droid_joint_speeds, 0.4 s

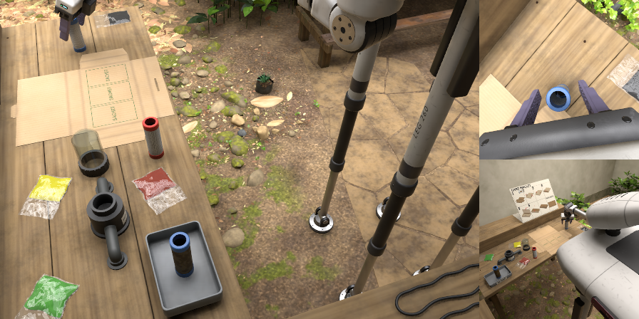R joints 65 97 -91 70 -97 72 37, 860 -358 867, 35 -20 -92, -50 -86 0, 66. Torso joints 538. Camera 660 751 1517, -14 -65 -75, -98 21 0

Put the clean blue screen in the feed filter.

[0.00, 0.00, 0.00, 0.00, 0.00, 0.00, 0.00, 0.79, 0.000]
